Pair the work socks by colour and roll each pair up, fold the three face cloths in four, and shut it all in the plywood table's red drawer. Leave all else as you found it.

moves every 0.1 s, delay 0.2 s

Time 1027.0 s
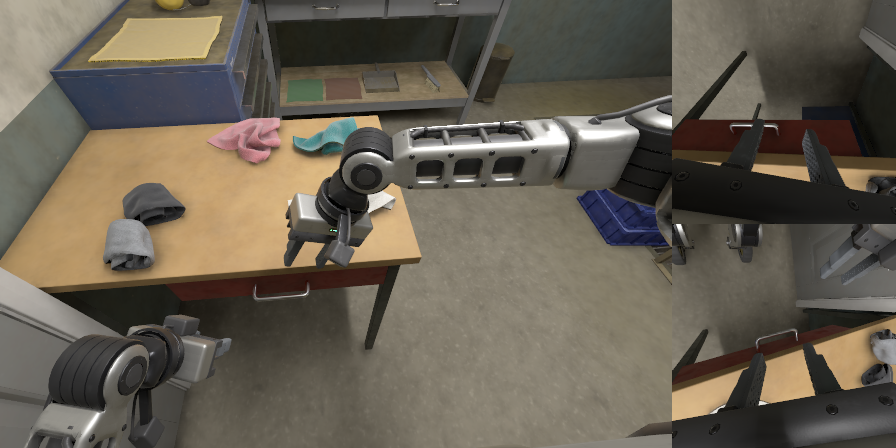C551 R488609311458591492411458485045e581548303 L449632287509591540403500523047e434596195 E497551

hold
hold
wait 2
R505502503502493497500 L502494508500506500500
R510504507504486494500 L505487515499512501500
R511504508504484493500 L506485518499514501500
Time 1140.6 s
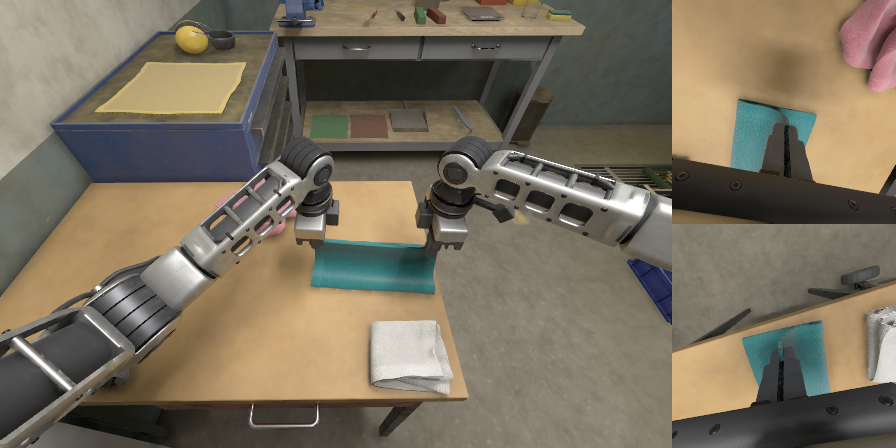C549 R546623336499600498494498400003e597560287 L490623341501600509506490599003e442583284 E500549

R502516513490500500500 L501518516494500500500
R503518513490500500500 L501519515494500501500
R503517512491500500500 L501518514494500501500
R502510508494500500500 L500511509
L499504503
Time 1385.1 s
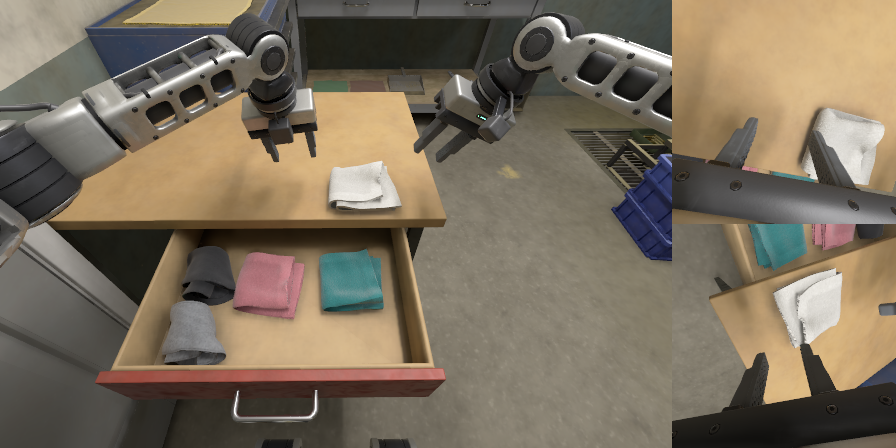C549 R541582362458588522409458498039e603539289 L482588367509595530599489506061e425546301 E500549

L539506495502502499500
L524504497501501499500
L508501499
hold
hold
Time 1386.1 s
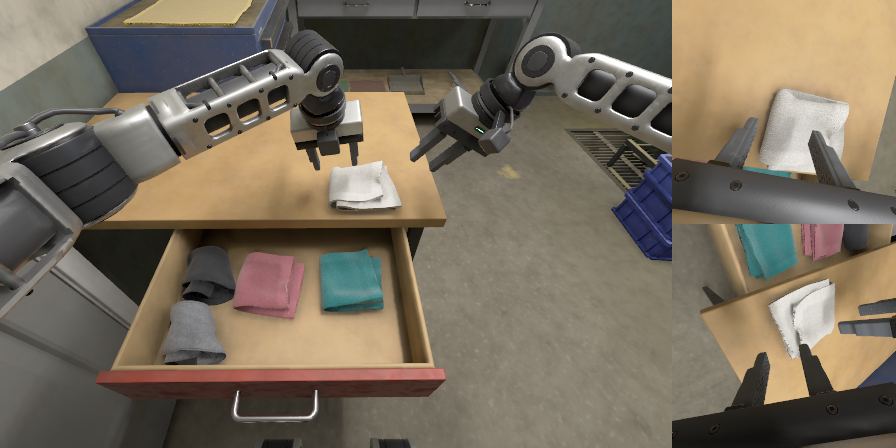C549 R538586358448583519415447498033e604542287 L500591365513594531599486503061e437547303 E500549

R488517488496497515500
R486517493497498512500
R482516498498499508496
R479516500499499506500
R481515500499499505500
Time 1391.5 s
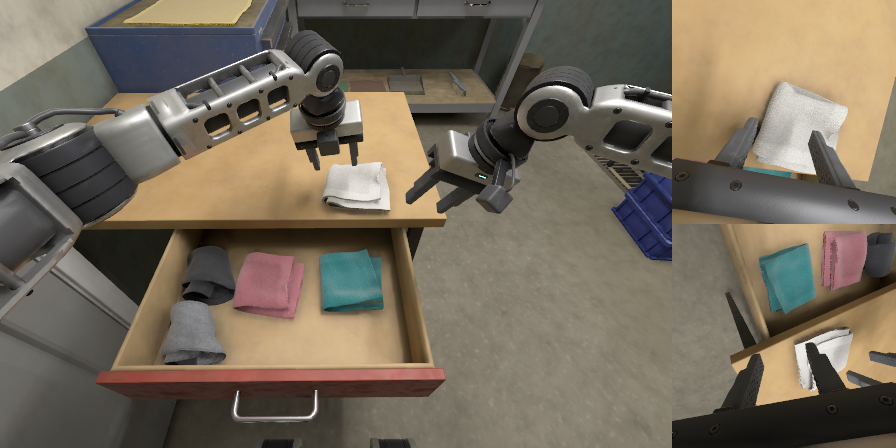C549 R535589335464591523407464498050e613540279 L499591365513594531599486503061e437547303 E500549

R477525490500500493500
R477525490500500493506
R477525491501500493500
R477525491501500493504
R478525491501500492500e469510517
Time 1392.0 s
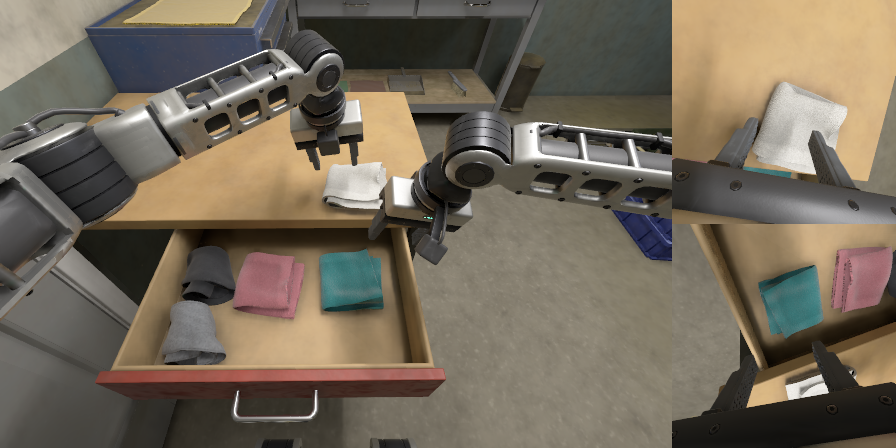C549 R524599326478594524403478497065e602544289 L500591365513594531599486503061e437547303 E500549

R479525491501500492500e469510515
R484528494500500494500e474513510
R489531497500500496500e480515505
R492532499500500497500
R492533499500500497500
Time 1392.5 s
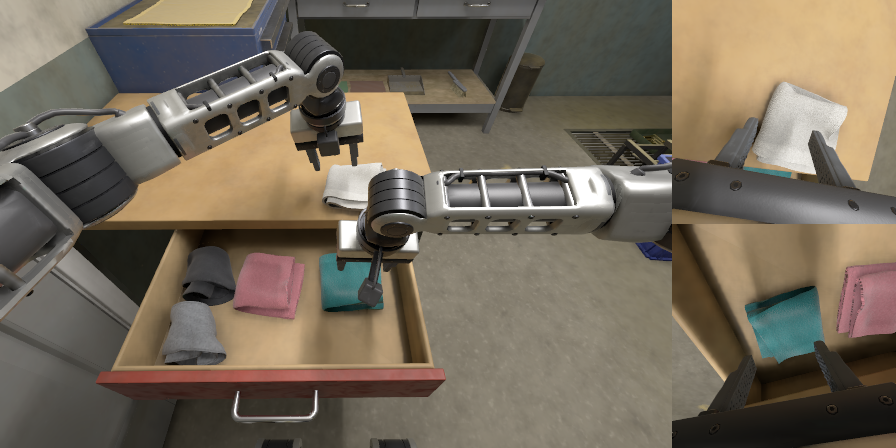C549 R512613321491596526400492497069e586551297 L500591365513594531599486503061e437548303 E500549

R493533499500500496500
R493530499500500496500
R496518499
R498506500
hold
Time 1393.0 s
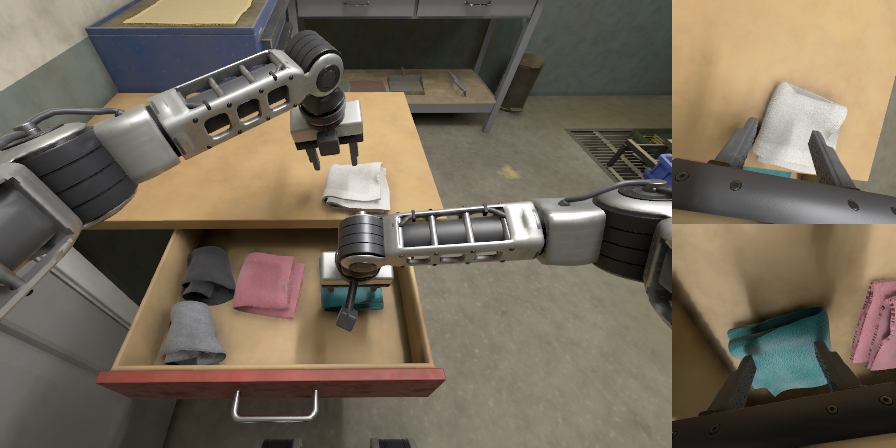C549 R508630321499597526400499498069e577560297 L500591365513594531599486503061e437547303 E500549

hold
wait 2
R501501500
hold
R500501500
hold
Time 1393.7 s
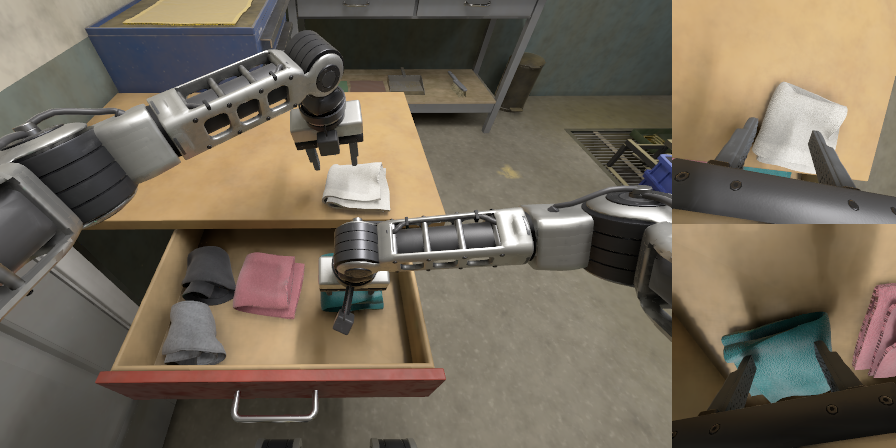C549 R507634321499597526400500497069e576561297 L500591365513594531599486503061e437547303 E500549

R500501500
R500501500
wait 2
R500501502
R500501506
R500501510
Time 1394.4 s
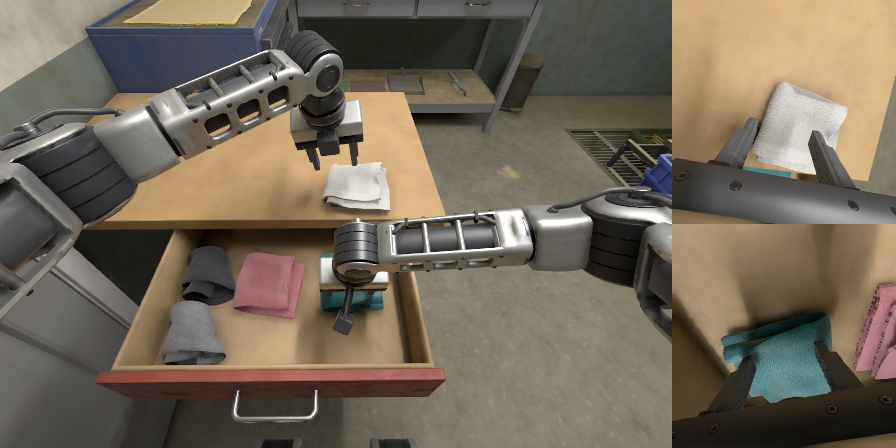C549 R507634321499597526400500497069e576561297 L500591365513594531599486503061e437547303 E500549

R500502511
R499502511
R499502510
R500502511
R500502511
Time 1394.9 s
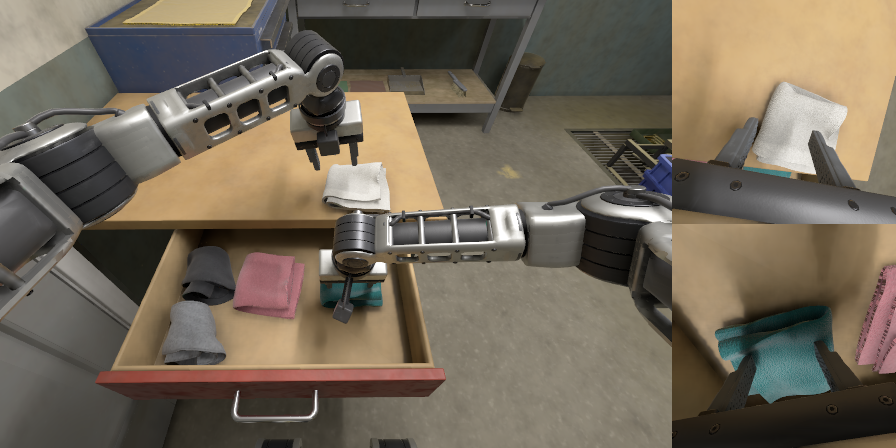C549 R507635326499597525400500497069e575561297 L500591365513594531599486503061e437547303 E500549

R500502511
R500503510
R500502508
hold
R500501501
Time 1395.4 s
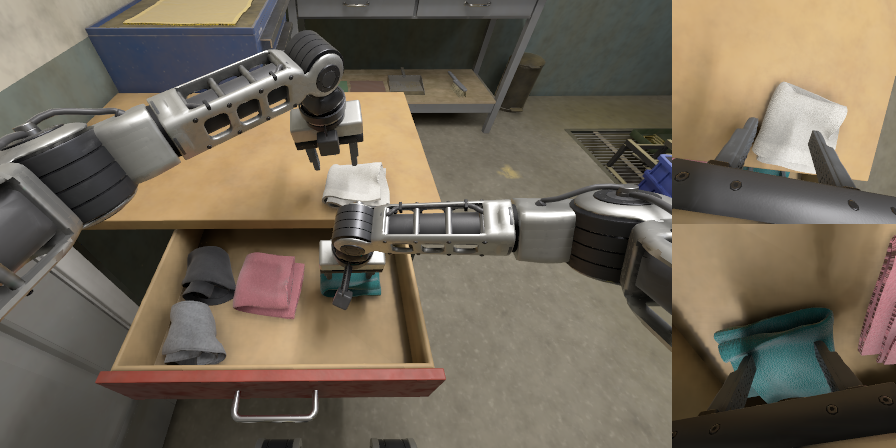C549 R507636331499597526400500497069e573561298 L500591365513594531599486503061e437547303 E500549

hold
hold
R500480499
R501461497501500500496
R507458494500499502500 L500501500500501500500
R513466490498497503495e525481499 L500503500
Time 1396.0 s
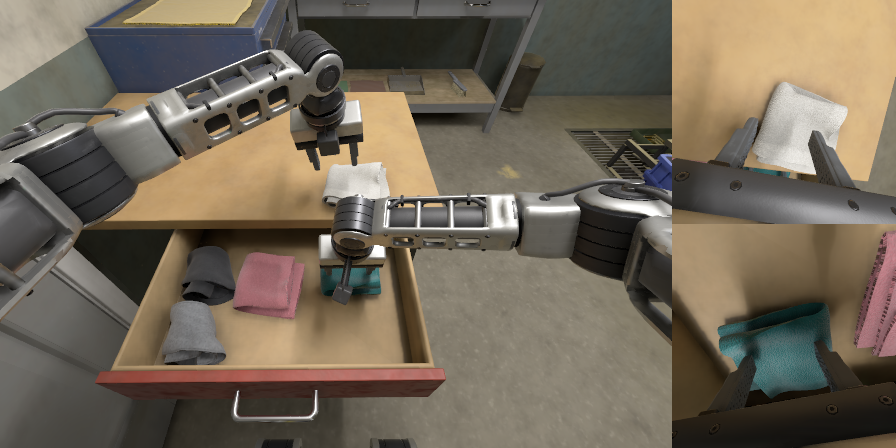C549 R506630332499597526400500497069e573560298 L500591365513594531599486503061e437547303 E500549

R516470490498496504500e528481496 L500504500500501501500
R515471489498496504497 L500504500
R515471489498496503500 L500503500500502500500
R517472488498495503495 L500504500
R523479486497490502500 L500505500500502500500
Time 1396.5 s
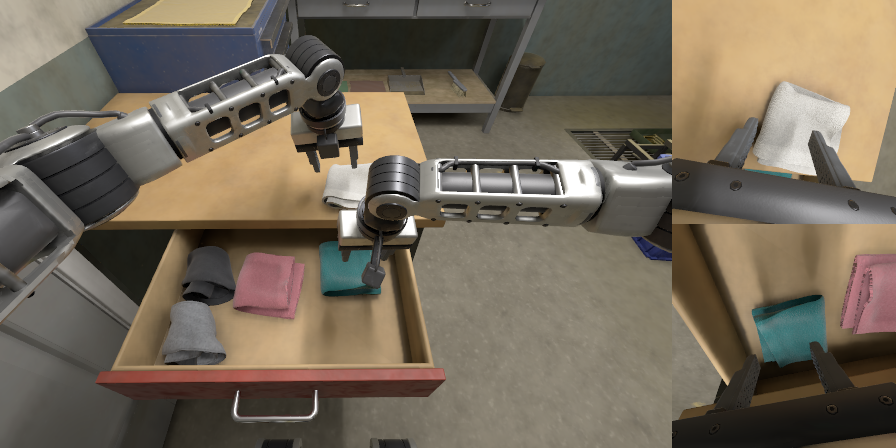C549 R513612326492597523401494492060e586550297 L500593366512594531599487501061e437548303 E500549

R531487484497485500495 L500506499500502500500
R534490482497483499500 L500507500500502500500
R535491481497483499495 L500507500501503500500
R535491482497483499500 L500507500501503500500
R535491482497482499495 L499507500500502501500
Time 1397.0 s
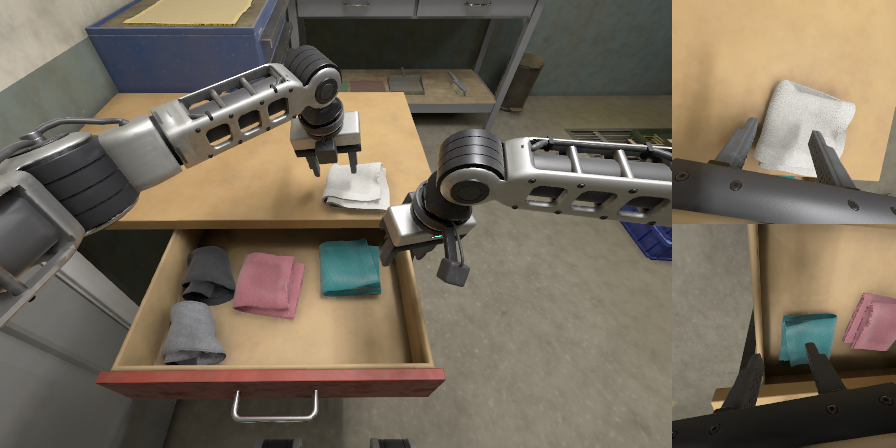C549 R528603318486598516405491469045e603544288 L500596366514594530599486497061e437549302 E500549

R534490482496482499500 L499507500500502501500
R533491483497483499496 L500507499500503500500
R526495485498484498500 L500507500
R519499487500484496496e509492486 L500507500
R515501489501485495500 L500508500500501500500
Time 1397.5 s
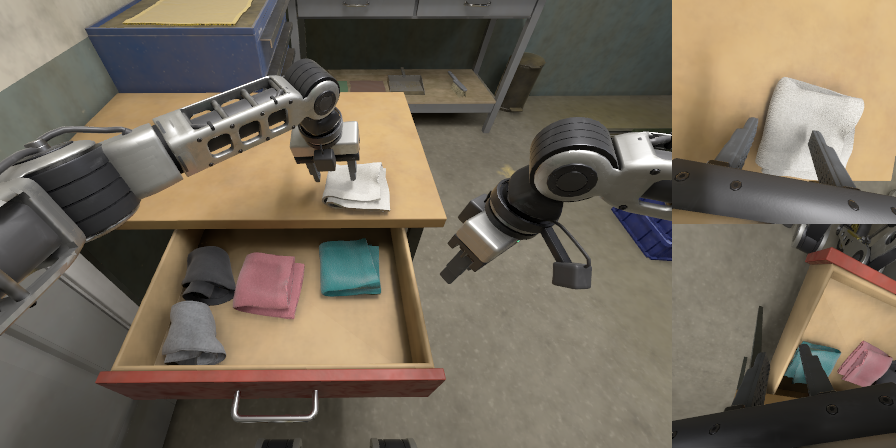C549 R547598309484598506420490441036e618539272 L499600365515594530599487492061e436551302 E500549

R515502489501486496496 L499508500
R515502489501486496500 L500508500
R515501489501485496496 L500507500
R514501489501485495500 L500508499500501500500
R513501490501487496500 L500507499
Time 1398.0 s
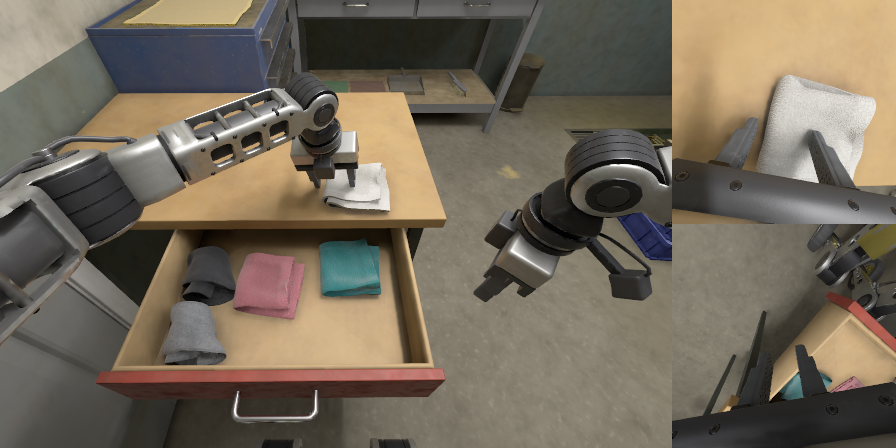C549 R554598303489599504437496423028e623536265 L499604365515594530599487491061e436553301 E500549

R508501494500492497500 L500505500
hold
R500500500
hold
L500502500500500500489
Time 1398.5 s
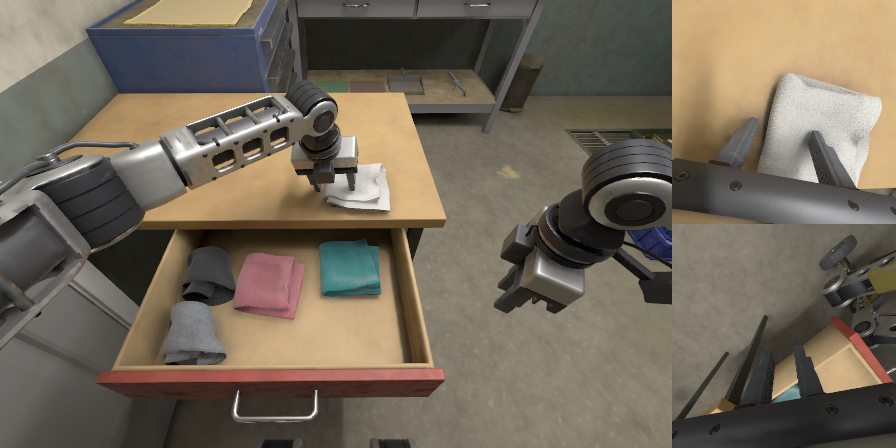C549 R560599299494600504452500412024e625536261 L499606365516594530599487490061e437554301 E500549

L502503499499500499500
L503504499498500499490
L504503498499500497500
L505503499499500496490
L506503499499500495500
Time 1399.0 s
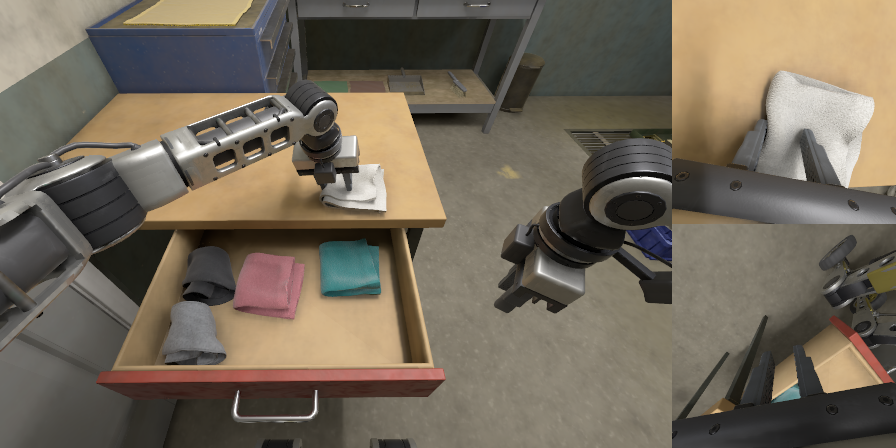C549 R560599299494600504452500412024e625536261 L500606365518594529598484490040e437555301 E500549

L506503499499500494490
L506503498499500492500
L505503498498500491490
L504502499499500494490
L502503500499500497493
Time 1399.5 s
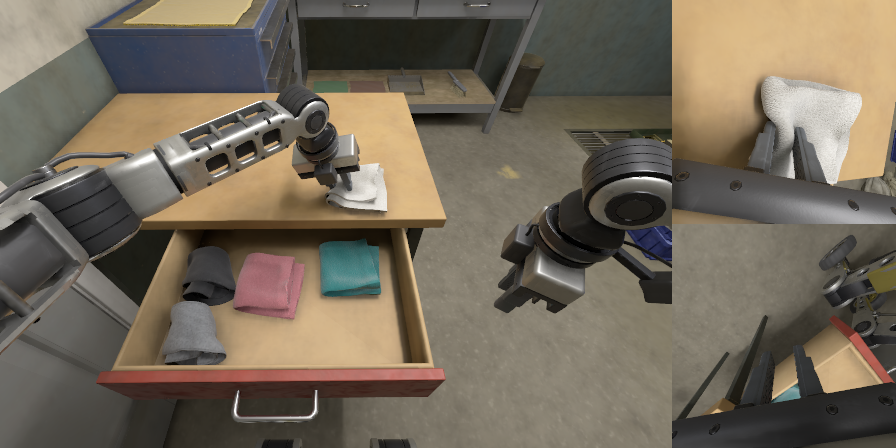C549 R560599299494600504452500412024e625536261 L503606365528592528596474490022e435557300 E500549

L501503500499500499493
L500503500500500500494
L500504500500500501494
L500504499500500501494
hold
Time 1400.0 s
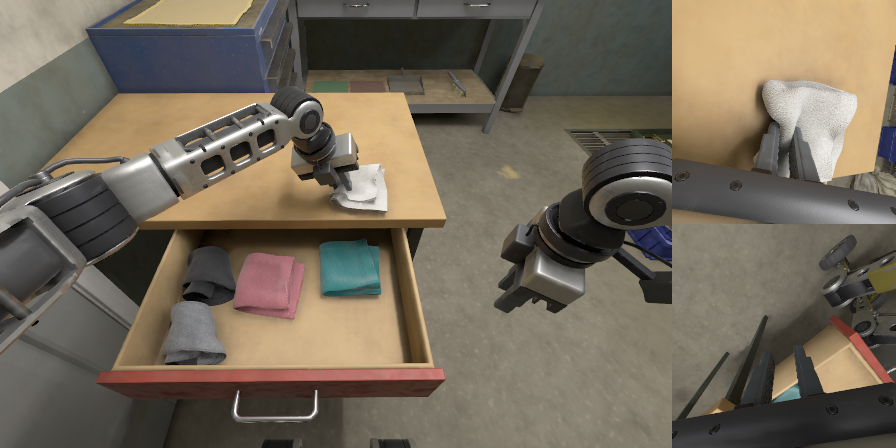C549 R560599299494600504452500412024e625536261 L504606365534590528594468490013e434558299 E500549

L500504500499500500500
hold
hold
L502491500500500500500
L504481500500500499500
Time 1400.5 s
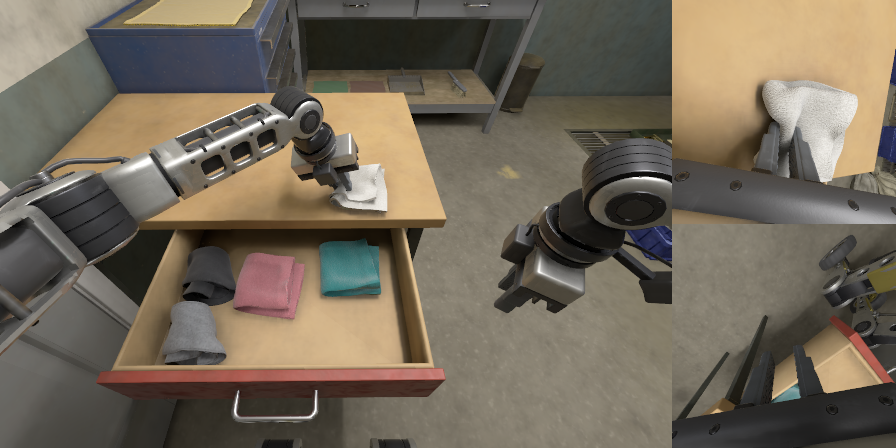C549 R560599299494600504452500412024e625536261 L504606365534590527594468490013e434558299 E500549

L505476501
L505473500500499499500
L508466499499499498500
L510460497499499497500
L512457496499500498500
